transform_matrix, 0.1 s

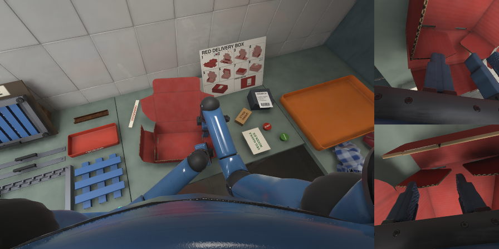R 498 -128 100, 3 0 -100, -100 2 -3, 61. L 387 -126 93, 49 -32 -81, 87 17 46, 0. Base. Head -5 61. Camera 93 -5 889, 49 -4 -87, -8 -100 0
right matrix: -0.017 -0.999 0.032 0.498 -1.000 0.017 0.001 -0.128 -0.002 -0.032 -0.999 0.100; gripper: 0.061
left matrix: 0.008 0.869 0.495 0.387 0.931 0.174 -0.322 -0.126 -0.366 0.463 -0.807 0.093; gripper: 0.000
base: 0.000 0.000 0.000
head: -0.079 1.061

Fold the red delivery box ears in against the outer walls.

right matrix: -0.016 -1.000 0.007 0.476 -1.000 0.016 0.001 -0.128 -0.001 -0.007 -1.000 0.090; gripper: 0.060
left matrix: 0.003 0.863 0.506 0.392 0.938 0.173 -0.300 -0.124 -0.347 0.476 -0.809 0.079
